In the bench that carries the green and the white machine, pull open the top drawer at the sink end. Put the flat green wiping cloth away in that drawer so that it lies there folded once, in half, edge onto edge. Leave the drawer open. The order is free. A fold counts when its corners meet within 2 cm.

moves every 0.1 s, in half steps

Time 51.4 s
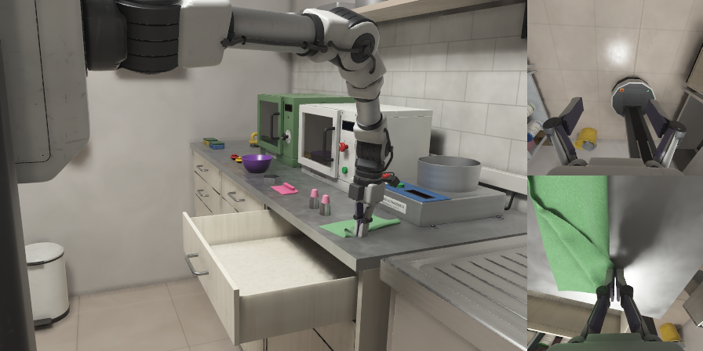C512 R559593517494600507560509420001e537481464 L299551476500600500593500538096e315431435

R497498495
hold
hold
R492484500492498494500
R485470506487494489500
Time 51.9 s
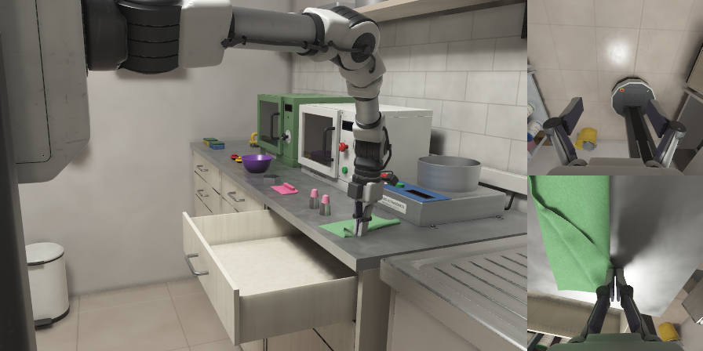C512 R558591517497600504561505421001e537481465 L299551476500600500593500538096e315431435

R473456515489486490500
R463452522495478495500
R457460526498472499500
R458474528500466500500
R456488530500464500500
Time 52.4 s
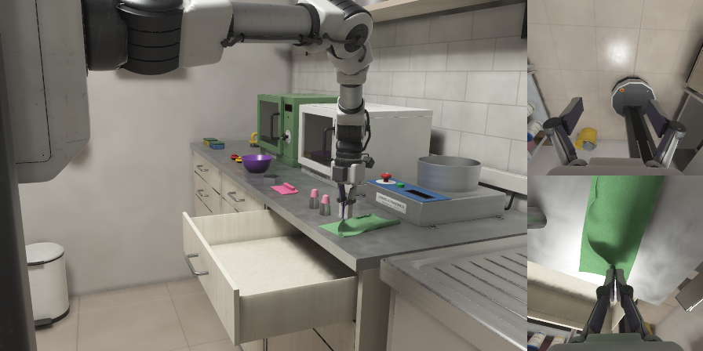C512 R549583525500600500578500437001e534475468 L299551476500600500593500538096e315431435

R455500533500464500500
R452514536500466500500
R452526536500468500500
R460532529502476499500
R470532520502484501500
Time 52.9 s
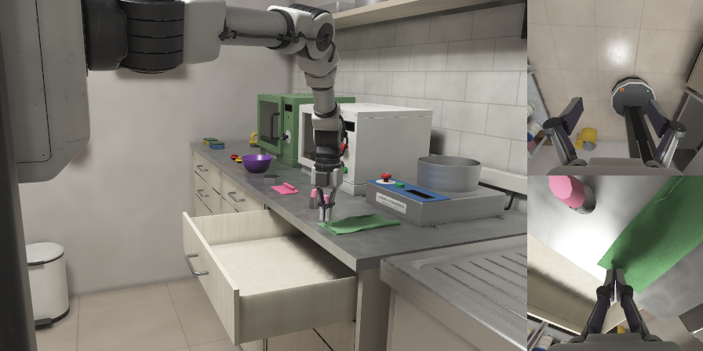C512 R539589533500600499591499458001e519476483 L299551477500600500593500538096e315431435

R484518508
R494504502
hold
hold
R499478496
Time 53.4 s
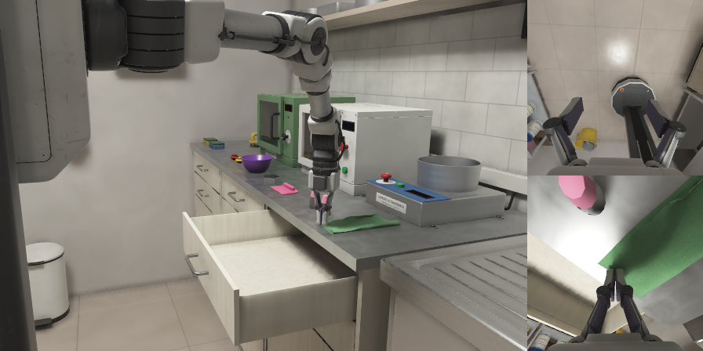C512 R537591535499600500592501461000e516479485 L299551476500600500593500538096e315431435

R500464500
R497470511
R495490520
R492514517
R494526508
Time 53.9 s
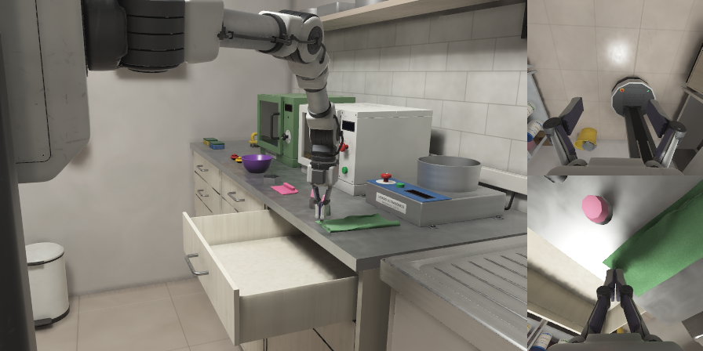C512 R536589539499600500592501461000e514478486 L299551476500600500593500538096e315431435

R498520499
hold
R498496494
hold
hold
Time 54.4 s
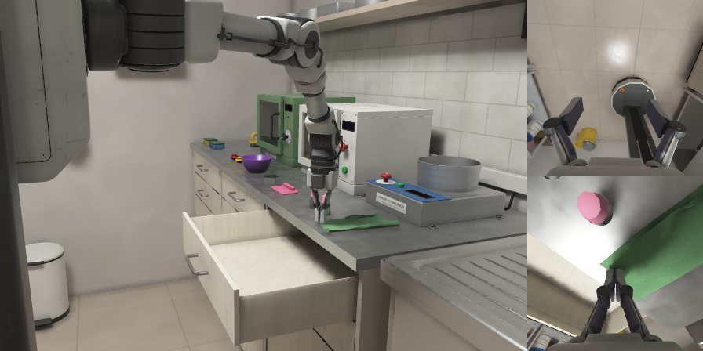C512 R536591539499600500592501461000e513481488 L299551476500600500593500538096e315431435

R504478491
R512460482
R519450476
R520450474
R520450474
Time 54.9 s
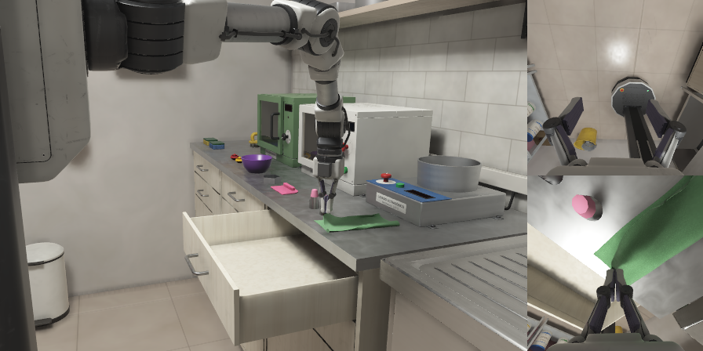C512 R540582535499600501592501461000e521474481 L299551476500600500593500538096e315431435

R519454478
R508470500
R494490522
R480514532
R474532528
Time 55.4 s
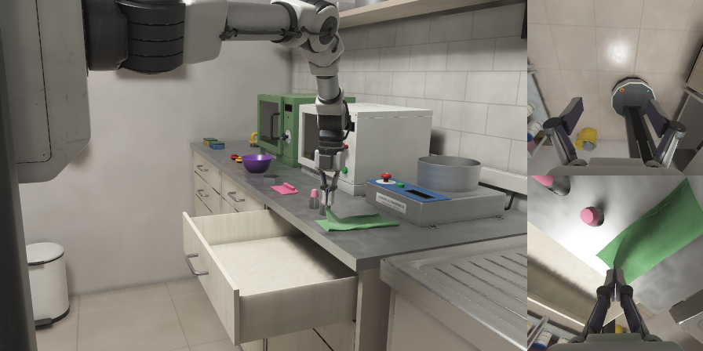C512 R540580539499600500592500461000e521473481 L299551477500600500593500538096e315431435

R476542519
R480544511
R485542506
R488538503
R492522500
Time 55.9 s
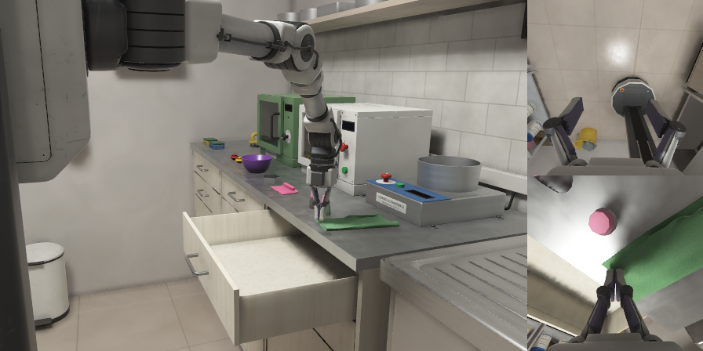C512 R536591542499600500592500461000e510483489 L299551476500600500593500538096e315431435

R495506497
hold
hold
hold
hold
R499498498
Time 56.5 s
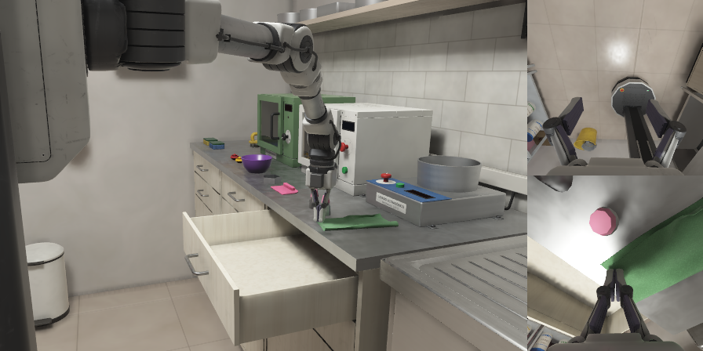C512 R535592542499600500592501461000e510484489 L299551476500600500593500538096e315431435

hold
R499496498
hold
hold
hold
R499496496500500500515
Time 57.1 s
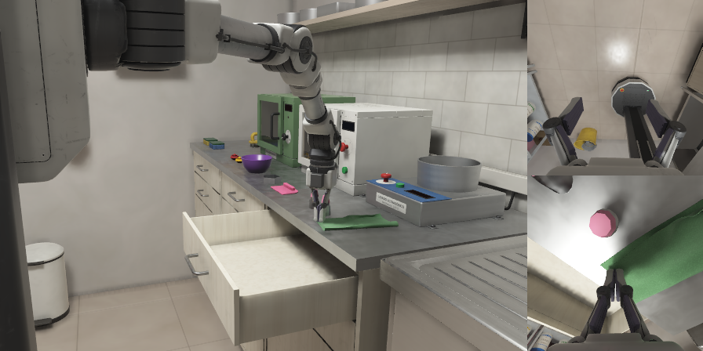C512 R536592542499600500592501461000e510484490 L299551476500600500593500538096e315431435

hold
hold
hold
R490494501
R476488511
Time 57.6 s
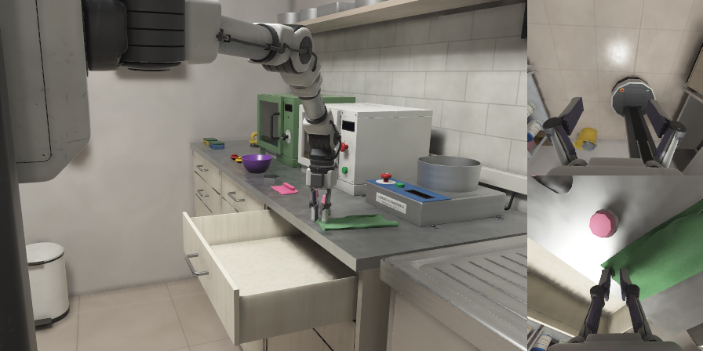C512 R535592543499600500592501461015e509484490 L299551476500600500593500538096e315431435

R471472514
R480454510
R495454495496488499525
R508470477489466499500
R515486465485446500500
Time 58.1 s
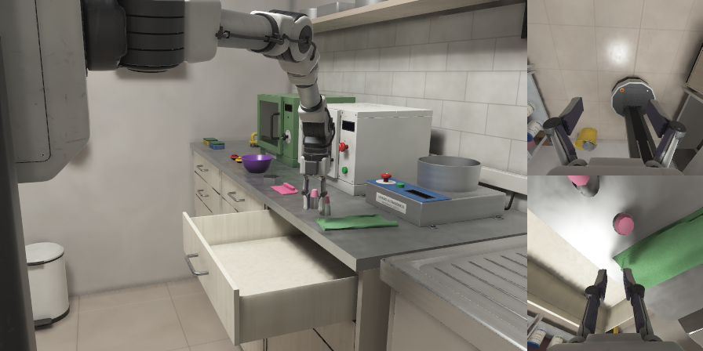C512 R532584544500600497596499471037e510478489 L299551476500600500593500538096e315431435

R519490462482436501500
R519490464480438501500
R514490467484450500500
R508492477490468501500
R503494487494484502500
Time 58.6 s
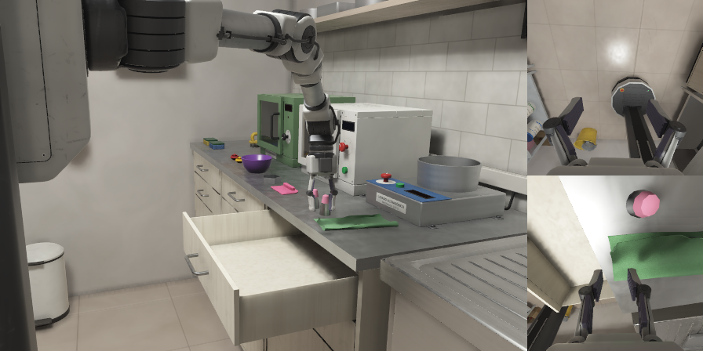C512 R536582537503599484599499516040e511478489 L299551477500600500593500538096e315431435

hold
R499496496
hold
R498506501503502497484
R496526507509502494500
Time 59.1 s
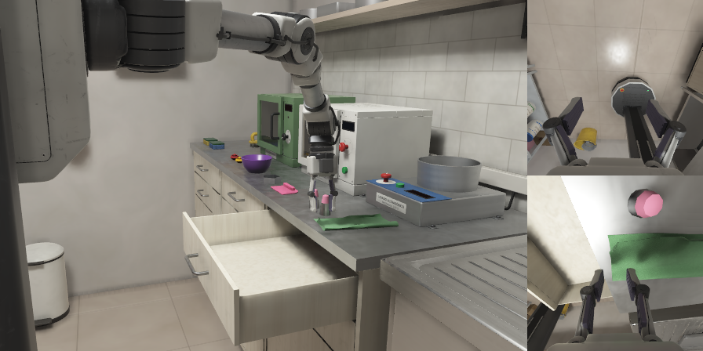C512 R537584537504599484598499519029e510479489 L299551476500600500593500538096e315431435

R494536510511500493500
R496534507509500494500
R499526502
R499522498
R499514496
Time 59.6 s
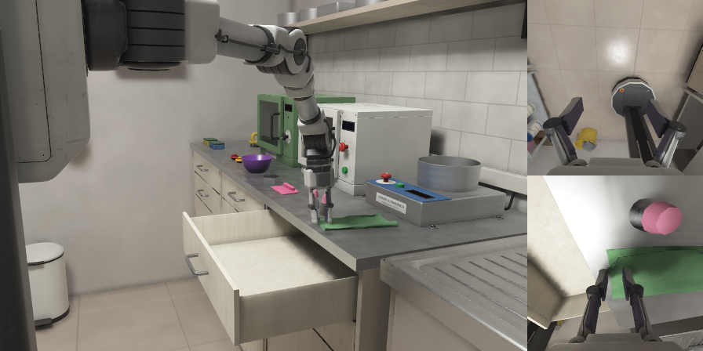C512 R536592539508599488598494519024e507485491 L299551476500600500593500538096e315431435

hold
hold
hold
R499502496
R499502496500500500476
hold
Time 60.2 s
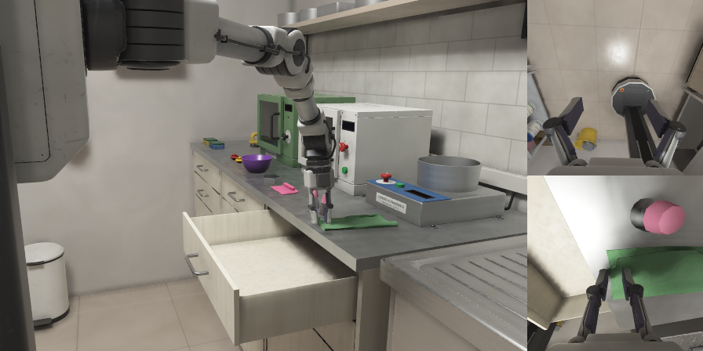C512 R536592539507599489598495519019e506486491 L299551476500600500593500538096e315431435

hold
R499502496
hold
hold
R503478497499500502500
R505452497497500505500
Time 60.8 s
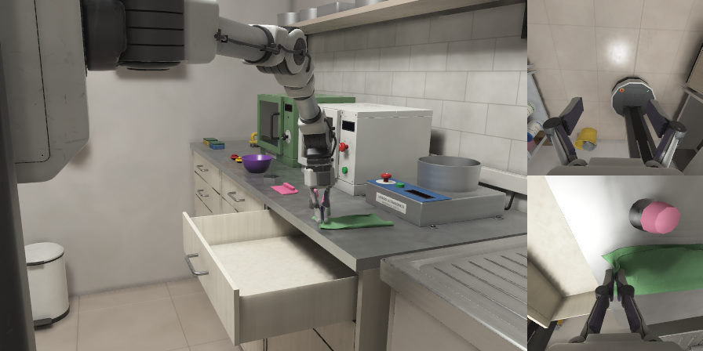C512 R536591539507599489598495519003e507485491 L299551476500600500593500538096e315431435

R503424497496498507500
R497404497493494506500
R491394496494488502500
R484392496494484500500
R474398497493476498500
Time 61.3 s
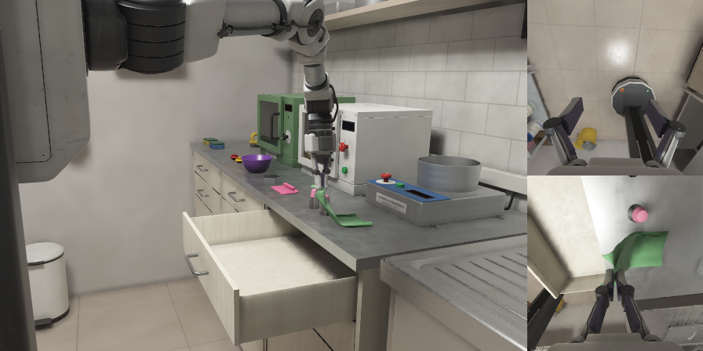C512 R536569539505599486596499527003e514468485 L299551476500600500593500538096e315431435

R465404499493468498500
R453412502493460498500
R443422505493454498500
R434444509495450497500
R431466514495448497500
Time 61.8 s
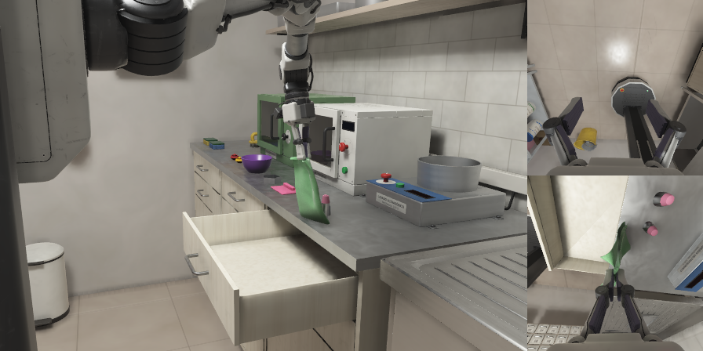C512 R522548542514598484578499563003e513453482 L299551476500600500593500538096e315431435

R432488518498448499500
R433502522498450501500
R434512526500450500500
R435516528500450500500
R436528533500448500500
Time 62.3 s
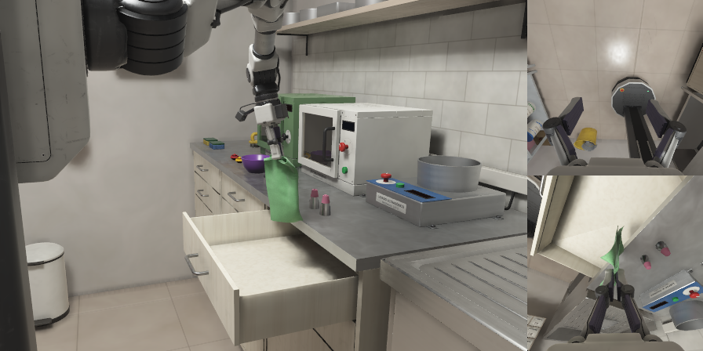C512 R505550549521597490542500591003e498450489 L299551476500600500593500538096e315431435

R438542539500448500500
R442554546499450498500
R443560550501450498500
R444564552502450499500
R445564552502450499500
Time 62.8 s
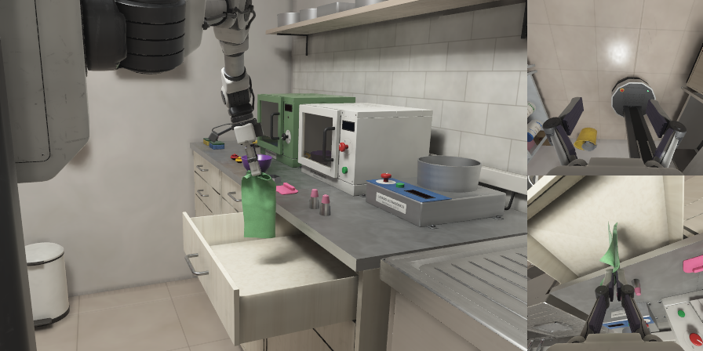C512 R490566562525597499498501600003e478461499 L299551477500600500593500538096e315431435

R445564552504450499500
R447560549504452499500
R456548539502460499500
R466536530502470499500
R481518515502482501500
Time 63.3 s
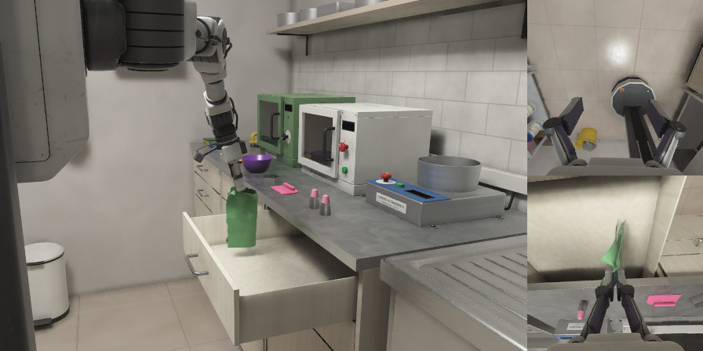C512 R478579573525596508464501593003e465479503 L299551476500600500593500538096e316431435

hold
hold
R501496496
hold
hold
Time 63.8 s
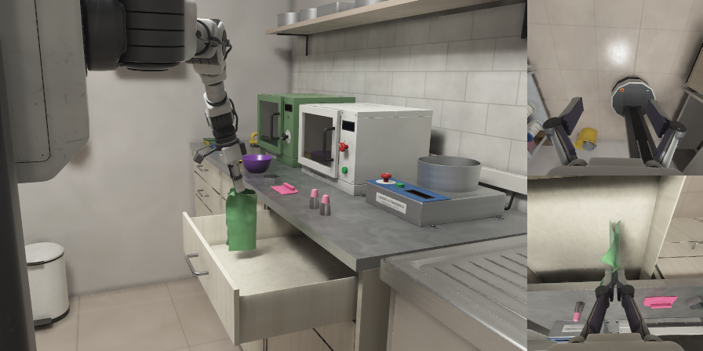C512 R478580573524597509463500593003e465480503 L299551476500600500593500538096e315431435

hold
hold
hold
hold
R499496496
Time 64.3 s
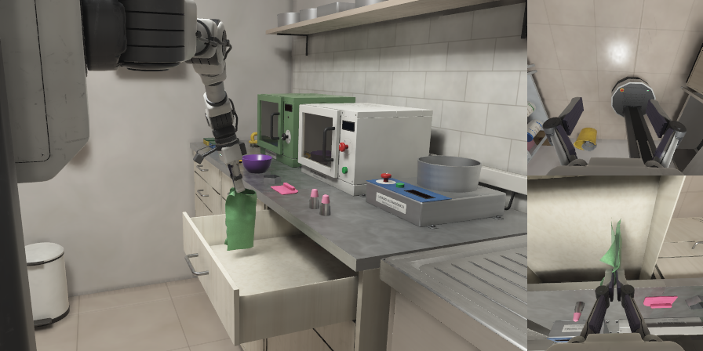C512 R478580573524597509463500593003e465480503 L299551476500600500593500538096e315431435

hold
hold
hold
hold
hold
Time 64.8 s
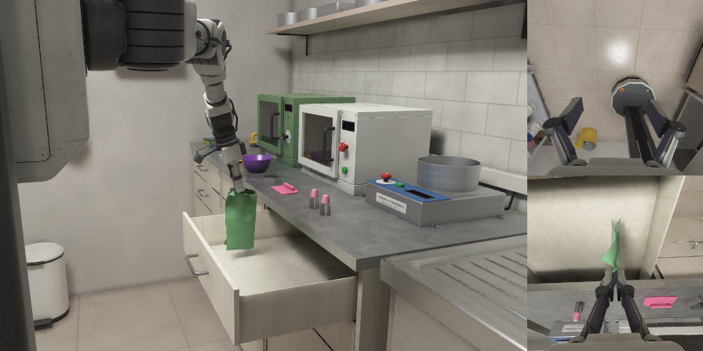C512 R478580573524597509463500593003e465480503 L299551476500600500593500538096e316431435

hold
hold
hold
hold
hold
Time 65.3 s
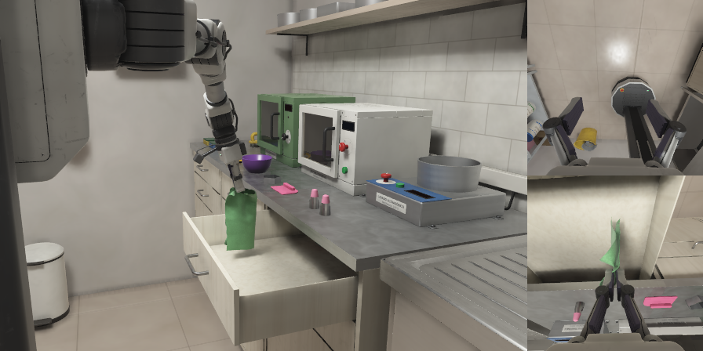C512 R478580573524597509463500593003e465480503 L299551476500600500593500538096e316431435

hold
hold
hold
hold
hold
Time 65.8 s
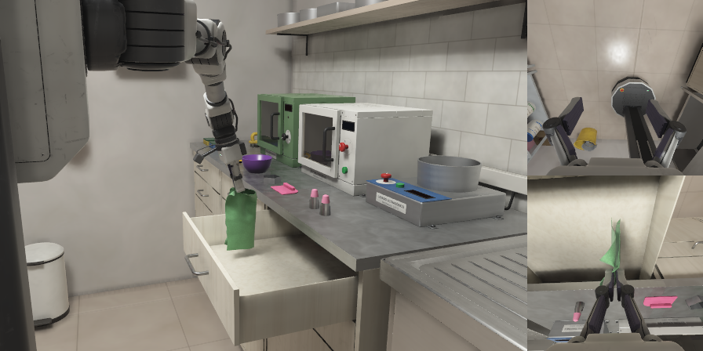C512 R478580573524597509463500593003e465480503 L299551476500600500593500538096e316431435

hold
hold
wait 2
R508508475
R516520452
R522530436
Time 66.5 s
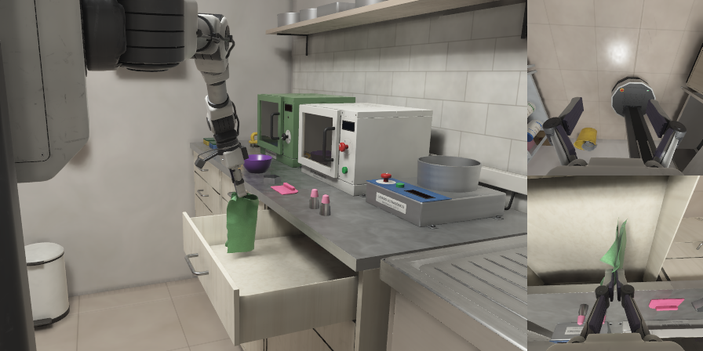C512 R480583567524597510463500593003e467477503 L299551476500600500593500538096e316431435

R525530429501500498500
R527530424
R527528424
R527528424
R526528425498500501500
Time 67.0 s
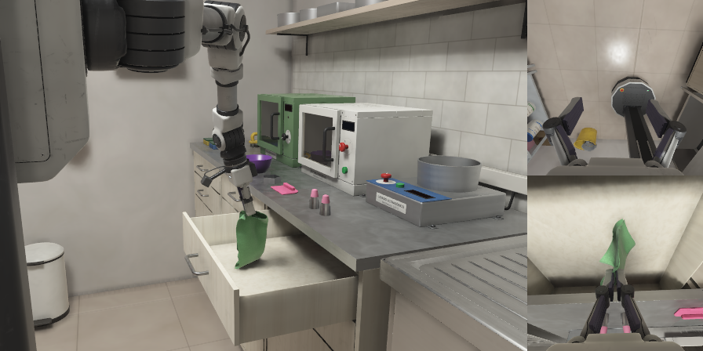C512 R488591549525596510463500593003e475472502 L299551476500600500593500538096e315431435

R524534427
R525538429
R525542431
R525544431
R524546434
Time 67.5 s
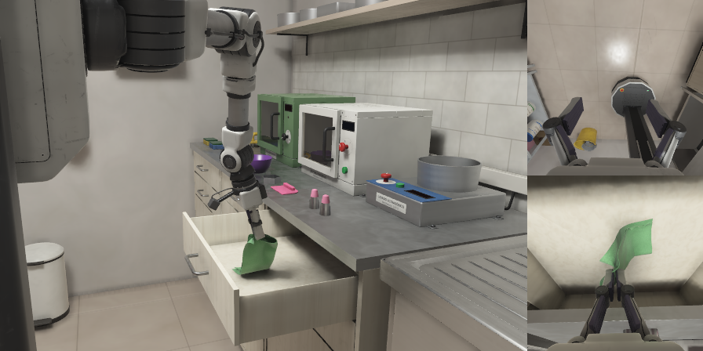C512 R494601534525596510463500593003e483475500 L299551476500600500593500538096e315431435

R522548436
R522550436
R521550439
R521552439
R519554441
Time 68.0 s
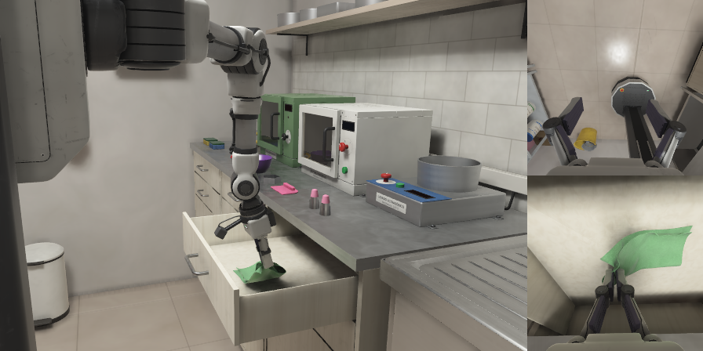C512 R501617517525596509463500593003e487485500 L299551476500600500593500538096e315431435

R519558441
R519556445
R517550454
R512538466
R505520480
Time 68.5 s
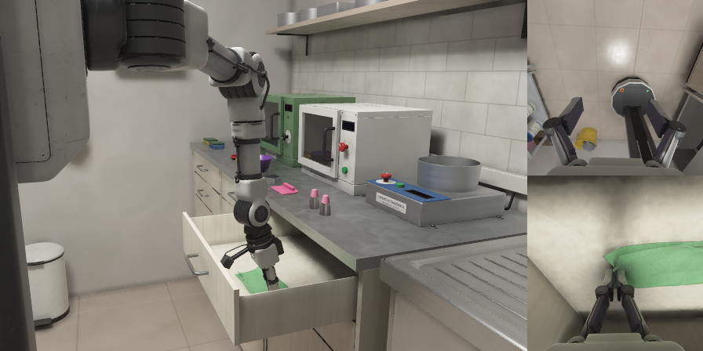C512 R505629507525596509463500593003e486498499 L299551476500600500593500538096e315431435

R501506489
hold
hold
R499498498
hold
R499500496500498500513
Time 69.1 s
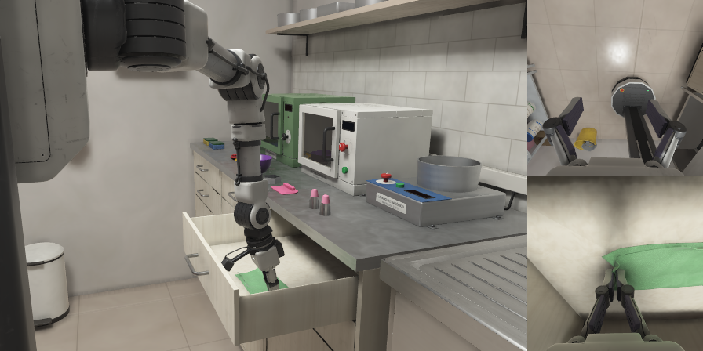C512 R505630506525596510463500593004e486499498 L299551476500600500593500538096e315431435

R500502494501498502500
R503502487
R507498473
R509486471
R505466480
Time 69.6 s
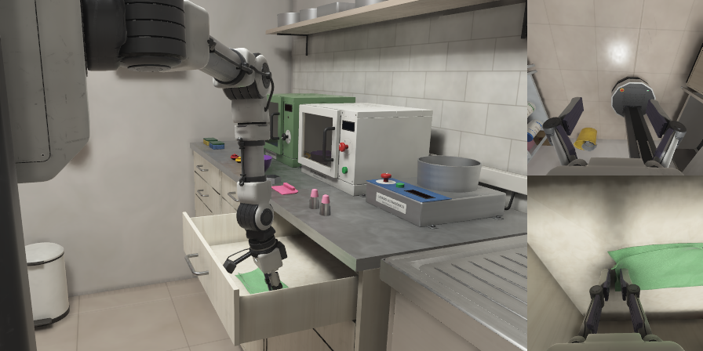C512 R507629502524597510462500592016e488499498 L299551476500600500593500538096e315431435

R500456492500500500528
R497456495
R497466497
R499482496
hold
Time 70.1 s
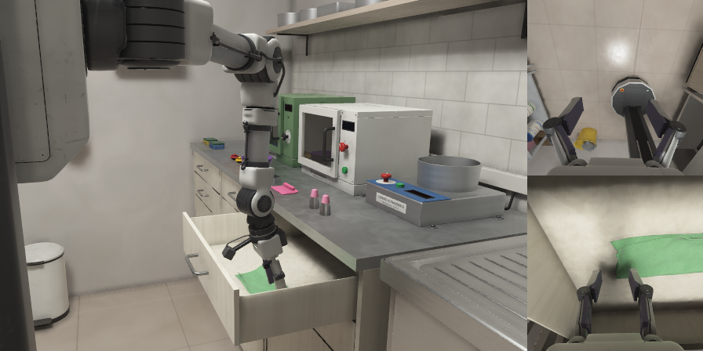C512 R507621501524597510462500592044e495490497 L299551476500600500593500538096e315431435

hold
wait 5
R500500500
hold
hold
hold
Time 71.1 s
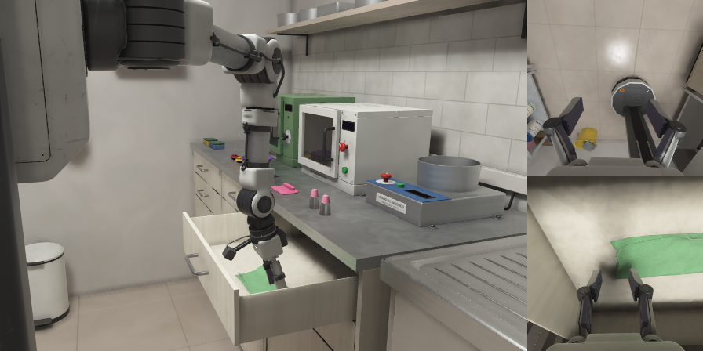C512 R507621502524597510462500592044e494490497 L299551476500600500593500538096e315431435

R501514504497500503460
R502530508493500506460
R503538510491500506461
R500536506491500506500
R489526497493500506500
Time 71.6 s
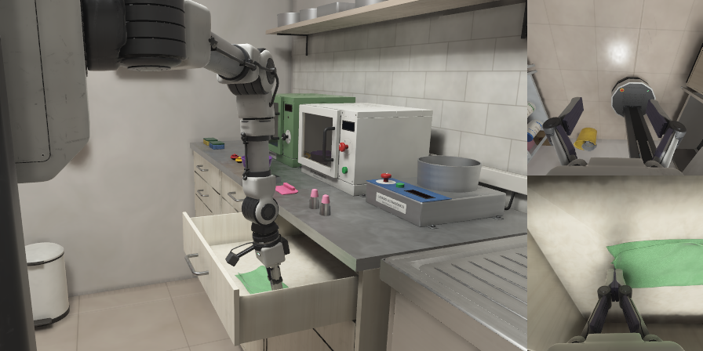C512 R507629504520598504462504592000e490497497 L299551476500600500593500538096e315431435

R479512485495500505500
R475502478
R477500477499500502500
R486504485501500502500
R494508491
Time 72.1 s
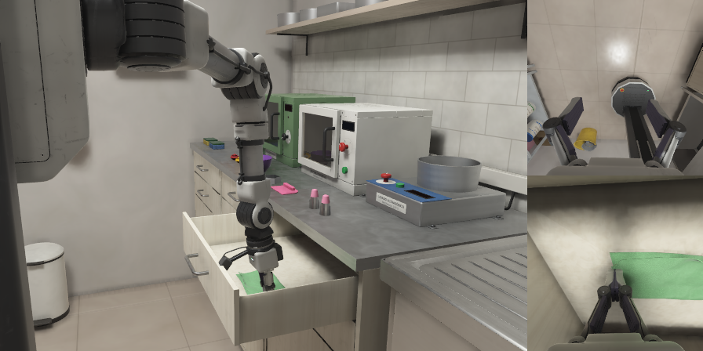C512 R502631500517599501462505592000e487499498 L299551476500600500593500538096e315431435

R498508494
hold
hold
R499504496
R499506496
